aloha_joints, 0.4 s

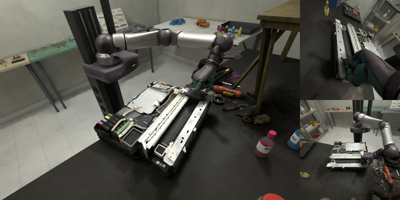R joints -52 94 -97 62 56 96 106, 614 85 125, 14 -11 -98, -45 -89 4, 5, tips 17 32 106, 18 61 108, 6 43 74, -9 40 66, -21 39 60. Torso joints 703. Base. Camera 804 -498 583, -53 57 -63, 78 61 -11
[-0.899, 1.636, -1.697, 1.080, 0.985, 1.683, 1.849, 0.05, 0.017, 0.032, 0.106, 0.018, 0.061, 0.108, 0.006, 0.043, 0.074, -0.009, 0.040, 0.066, -0.021, 0.039, 0.060, 0.703, 0.000, 0.000, 0.000]

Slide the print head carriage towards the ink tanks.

[-0.832, 1.630, -1.691, 0.956, 0.988, 1.813, 2.133, 0.05, 0.017, 0.032, 0.106, 0.017, 0.061, 0.108, 0.006, 0.043, 0.075, -0.009, 0.040, 0.066, -0.022, 0.039, 0.059, 0.703, 0.000, 0.000, 0.000]
